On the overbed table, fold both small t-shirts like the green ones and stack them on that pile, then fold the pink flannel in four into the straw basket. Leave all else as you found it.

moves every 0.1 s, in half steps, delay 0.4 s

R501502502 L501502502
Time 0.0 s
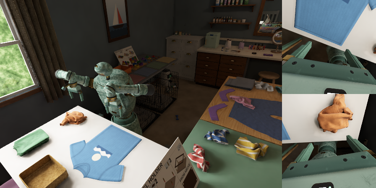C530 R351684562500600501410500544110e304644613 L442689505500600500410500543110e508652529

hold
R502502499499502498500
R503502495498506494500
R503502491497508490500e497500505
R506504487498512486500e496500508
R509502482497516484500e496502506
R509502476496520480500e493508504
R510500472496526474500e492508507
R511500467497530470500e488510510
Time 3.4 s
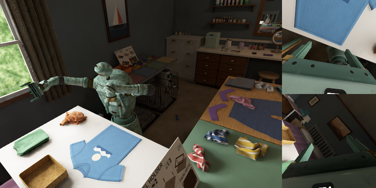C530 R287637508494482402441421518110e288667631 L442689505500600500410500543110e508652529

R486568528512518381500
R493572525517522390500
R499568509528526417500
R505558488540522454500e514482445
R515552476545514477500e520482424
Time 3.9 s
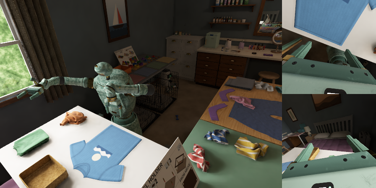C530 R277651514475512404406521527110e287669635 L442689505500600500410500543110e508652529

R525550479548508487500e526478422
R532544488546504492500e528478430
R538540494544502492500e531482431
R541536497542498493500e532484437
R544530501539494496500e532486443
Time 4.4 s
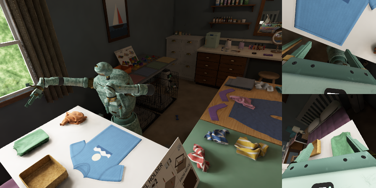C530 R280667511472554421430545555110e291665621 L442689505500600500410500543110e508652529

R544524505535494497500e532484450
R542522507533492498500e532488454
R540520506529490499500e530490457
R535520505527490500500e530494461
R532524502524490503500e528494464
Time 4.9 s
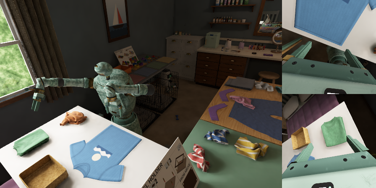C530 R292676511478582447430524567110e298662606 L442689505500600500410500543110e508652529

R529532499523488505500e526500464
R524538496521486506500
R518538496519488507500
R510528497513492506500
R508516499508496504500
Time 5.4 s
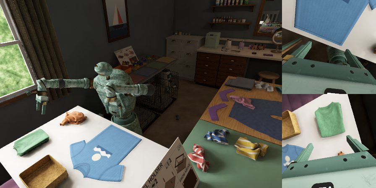C530 R300681511481591464424509564110e305661596 L442689505500600500410500543110e508652529

R503508501503498501500
hold
hold
hold
hold
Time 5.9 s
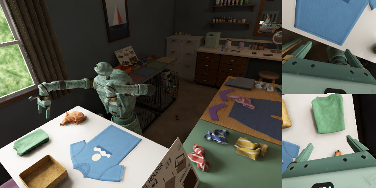C530 R303687510480594473419500559110e309663592 L442689505500600500410500543110e508652529

hold
R501502504
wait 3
R513506500504484501496 L489506491500514500496
R527512500507468502492 L476512483500530500492
R533516498509462501500 L470514478500536500500
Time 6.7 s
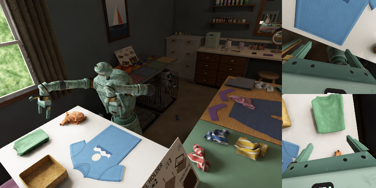C530 R303688510480594472419500559110e308663592 L442689505500600500410500543110e508652529

R533516498509460501495 L471514480500536500495
R531514498509460501500 L472512479498534501500
R532514500509462501496 L472514479498534501496
R531514498509462501500 L472514479500536500500
R533514498508462504496 L472514479501536502496
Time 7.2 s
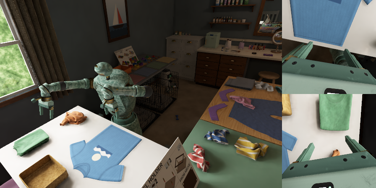C530 R309690509486595473407496536097e309665591 L436691501500600500422500563097e502654525

R532514500508462504500 L472514479499534503500
R532514500509462501496 L472514479498534501496
R532514500509462501500 L471512480500536500500
R532514500509462501496 L470512478500536500496
R532514500509462503500 L472514478498534501500
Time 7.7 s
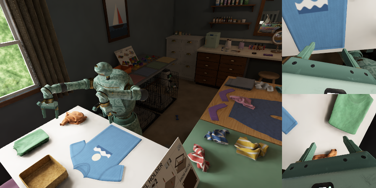C530 R317694509492597477400492500089e311668588 L429694495500600500447500585089e494658520

R532514500509462503496 L472514479498534501496
R532514500509462501500 L472514479498536501500
R529514499509462501495 L471514480498536501495
R529516499509462501500 L471512480500534500500
R532516500507462502496 L472512479500534500496
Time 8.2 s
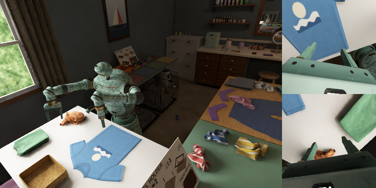C530 R325697508497599484407492465077e315670583 L421697489500600500477500597077e485663516

R530514501507460502500 L472514479498536501500
R530512501509460503496 L471514480498536501496
R530514501509462503500 L472512479498534501500
R530514501509462503496 L472512479498534501496
R530514501509462501500 L472512479498536501500
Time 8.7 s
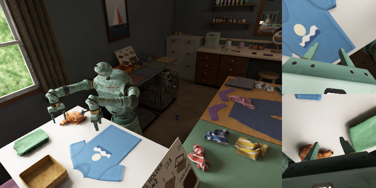C530 R334701508501600492428495431064e320672579 L412701483500600500513500599064e475668514

R528512502507466502500 L473512481500534500500
R517508501504478501500 L484510488500520500500
L492504496
hold
R501500502
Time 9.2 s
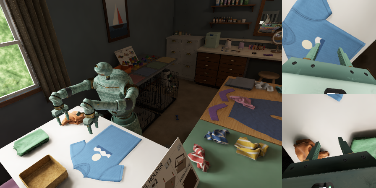C530 R341704508500600499453500412060e327674575 L406704477500600501541499591060e464672513

hold
hold
L501502504
hold
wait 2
R501502502 B500501500
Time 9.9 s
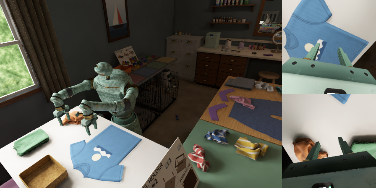C530 R342704508500600500456500410060e328674574 L405704477500600500544500590060e462673513

B502504499
B503509497
B505515496
L503502501 B507520494
B509524493
B510528492
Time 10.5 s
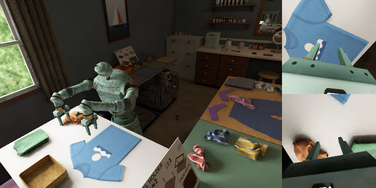C530 R342704507501600500456500410060e329674573 L405704476500600500544500590060e463673512

B511532491
B512535490
B513538489
B514541488
B515543487
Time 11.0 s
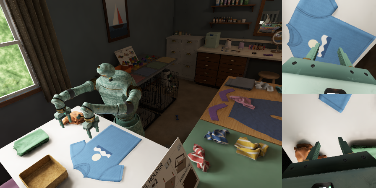C530 R348704499501600500453500412060e337674566 L411704467500600500546500589060e470673501

B516544487
B516545487
B516546487
B516545487
B516544488
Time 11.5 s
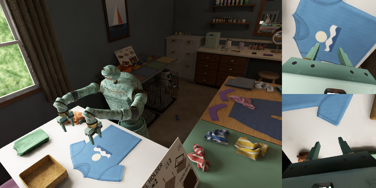C530 R358704486500600500449500414060e349674554 L419704451500600500550500586060e479673483

B515543488
B514541488
B513538489
B513535490
B512532491
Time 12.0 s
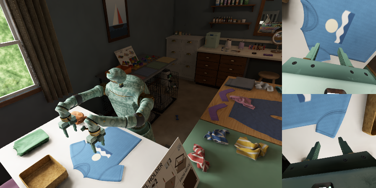C530 R368704471500600500445500416060e362674539 L427704433500600500554500584060e489673462

B510528492
B508523493
B506519495
B505514496
B503509497
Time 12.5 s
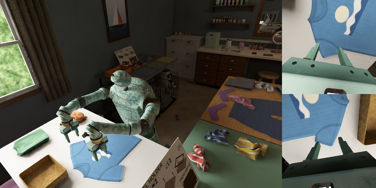C530 R375704460500600500442500418060e372674528 L433705420500600500557500582060e496673447

B502504499
hold
hold
hold
R493526490500500500497 L493526490500500500497
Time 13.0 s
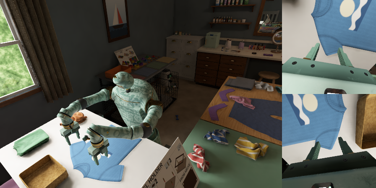C530 R377704456500600500441500419060e375674524 L434704415500600500558500581060e498673441

R486552477 L483552478500500500496
R482568470 L478566471
R482564470500498500497 L478564471
R483562472 L479560475
R485562473 L481560474
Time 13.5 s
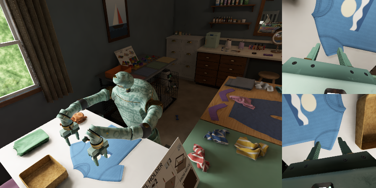C530 R376709454501600500441501419057e377677522 L433709413500600501558499581056e495676441

R490554482499500503500 L488554483498500501497
R495542491 L494544494497500503497
R499536498 L497538499
R500534500 L499534498
R498524501 L499522498
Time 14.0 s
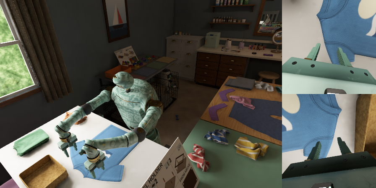C530 R371726447501600501442501419054e386683516 L428726406501600501558499581053e487685444

R500510500
L501500502500500500500
hold
L501502502
hold
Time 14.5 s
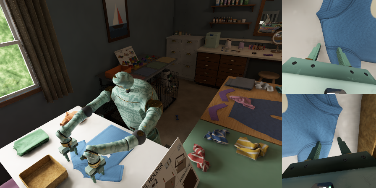C530 R371732446500600500442500419054e385686516 L427732406500600500558500581053e488689443

hold
R500506500 L501508502
R500512500 L501514502
R501512502
hold
hold
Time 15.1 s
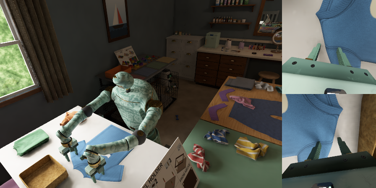C530 R371733446500600500442500419054e386686516 L427733406500600500558500581053e488690443

R500508500500500500493 L500506500500500500493
hold
R499508498
L499506498
R499508498498500501492 L499506498500500500493
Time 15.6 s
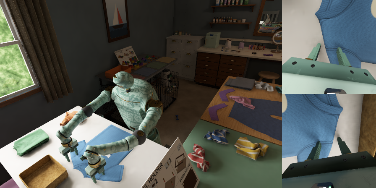C530 R371733446500600500442501419047e386687516 L427733406500600500558500581046e488690444

hold
R499508498498500501497
hold
hold
hold
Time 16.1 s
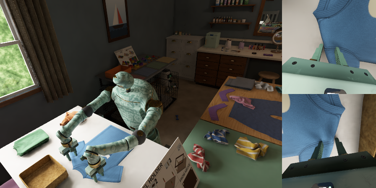C530 R371733446501600500442500419039e386687516 L427733406500600501558499581039e488690444

hold
hold
R499508498501500502503
hold
hold
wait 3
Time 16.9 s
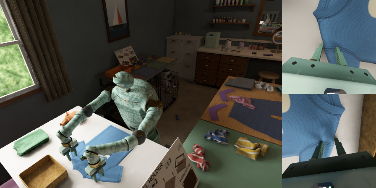C530 R371733446500600501442501419036e386687516 L427733406500600501558500581039e488690444

R500508500498500501497
hold
hold
R497508499
hold
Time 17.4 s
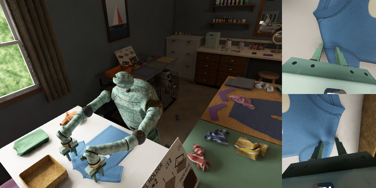C530 R371733446500600500442500419039e385687516 L427733406500600501558500581039e488690444

hold
hold
R499508498500500500503
hold
hold
R500508500498500501497
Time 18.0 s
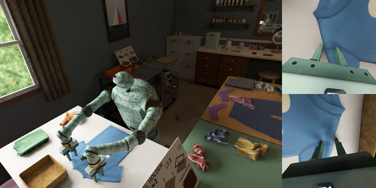C530 R371733446500600500442500418036e385687517 L427733406500600501558500581039e488690444

hold
hold
hold
hold
hold
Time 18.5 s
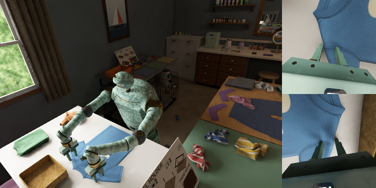C530 R371733446500600500442500418036e385687517 L427733406500600501558500581039e488690444

R497508499500500500503
hold
hold
R500508500501500502497
hold
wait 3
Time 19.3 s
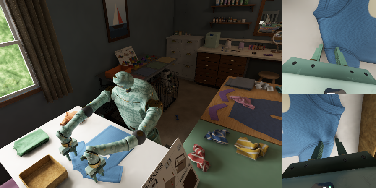C530 R371733446501600500442500418037e386687516 L427733406500600501558500581039e488690444

hold
R499508498498500501503
hold
R500508500
R500508500500500500497
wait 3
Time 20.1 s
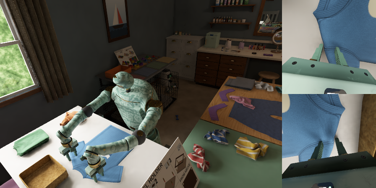C530 R371733446500600500442500418039e385687517 L427733406500600501558500581039e488690444

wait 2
R500508500500500500503
hold
R499508498500500500497
R499508498498500501490 L500506500498500501490
L500506500498500501490
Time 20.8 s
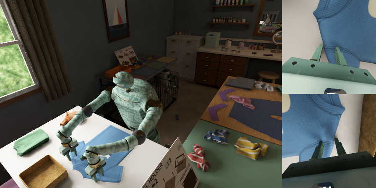C530 R371733446500600500442500418039e386687516 L427733406500600501558500581039e488690444

hold
hold
R498508501500500500492 L499506498500500500493
hold
hold
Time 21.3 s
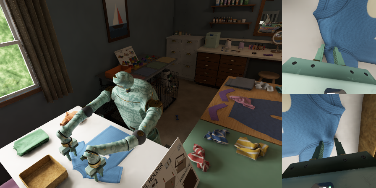C530 R371733446500600500442500418030e385687517 L427733406500600500558500581029e488690444

hold
R497508499501502502492 L500506500500500500492
hold
R500506500
hold
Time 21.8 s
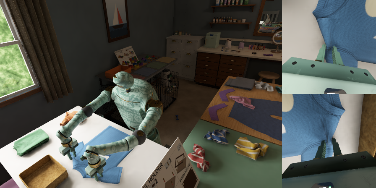C530 R371733446501600500442500418022e385687517 L427733406500600500558500581022e488690444

R500508500500500500494 L500506500498500501494
hold
hold
hold
R500506500500498500495 L502506499500500500495
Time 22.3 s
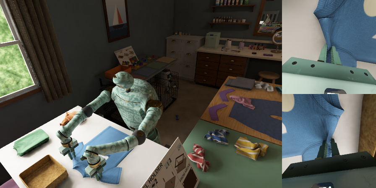C530 R371733446500600500442500419006e386687516 L427733406499600500558501581007e488690444

hold
hold
hold
hold
hold
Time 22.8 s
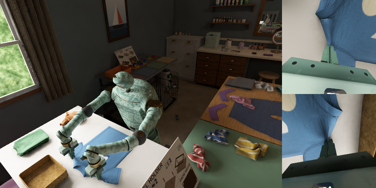C530 R371733446500600500442500418003e386687516 L427733406499600500559501581003e488690443

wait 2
R499480503495500504500 L501478502496500501500
R497454505492500507500 L501452504491500505500
R497436509490500507500 L501436508490500507500
R501434510489500506500 L501436510490500507500
R501438508489500506500 L502436506489498506500
R498436507490500507500 L500436506490498507500
R494430508487500511500 L496430508487500511500
R488422510481500512500e469460527 L490422509483500512500
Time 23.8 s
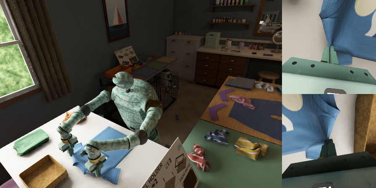C530 R371723447495600494442493419003e378685521 L427723407495600494558508581003e493685441

R485420511479500513500 L487418511481500512500
R485418511480500515500 L487418511480500515500
R486418509480500515500 L488420508480500515500
R486418509480500515500 L486420509480500515500
R485418511480500515500 L485418511480500515500
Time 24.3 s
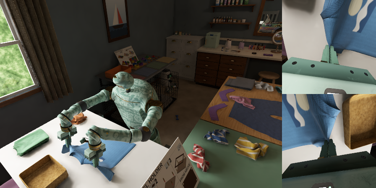C530 R369704449487597481443477421003e371676527 L425704409487597481556523579003e497676441

R485418511480500515500 L487418511480500515500
R488418508479500513500 L488418510479500513500
R486418509480500515500 L487418511479500513500
R485418511480500515500 L486418509480500515500
R487418511480500515500 L486418509478500516500
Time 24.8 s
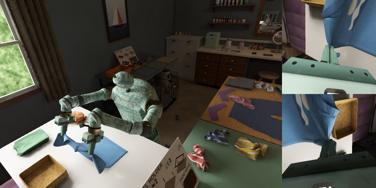C530 R365681452474589463448455427003e367668533 L422681411474589464552545573003e498668442

R486418509480500515500 L487418511478500516500
R486420509480500515500 L486420509480500515500
R485428505483500512500 L486430502485500511500
R483438499488500508500 L485438499488500508500
R484444495490500507500 L484442495490500507500
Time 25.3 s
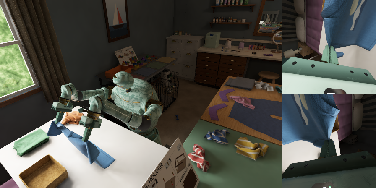C530 R361659454463577448455436437003e366660537 L418659413463577448544564562003e496659445

R484444495490500507500 L482444495490500507500
R484442495490500507500 L482442497490500507500
R484448497492502507500 L484446497490500507500
R489468499493502504500 L491466499493500504500
hold
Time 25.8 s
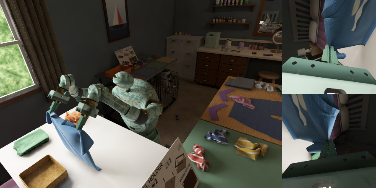C530 R356639453457566438462425446003e369654538 L413639413456566439538575554003e491651450

R500500500 L502500499498500501500
hold
L503502501
hold
hold
